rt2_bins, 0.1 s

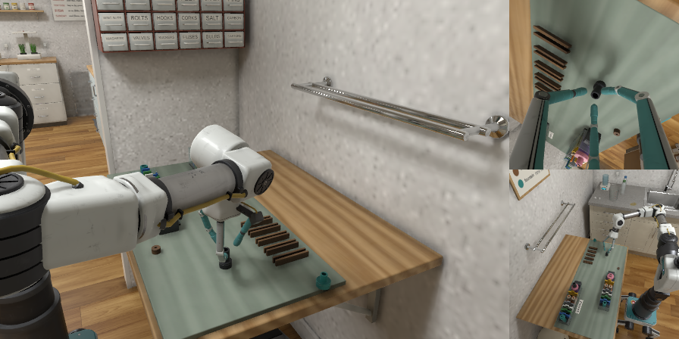R 453 -291 851, 18 37 -91, -98 7 -16, 33, tips 0 -23 199, 20 12 200, -20 12 199. Base. Camera 186 -972 1332, 41 83 -38, 90 -44 0

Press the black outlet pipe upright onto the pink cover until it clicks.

0 128 129 128 121 135 118 206 128 128 128 128 128 128 128 128 128 128 128 128
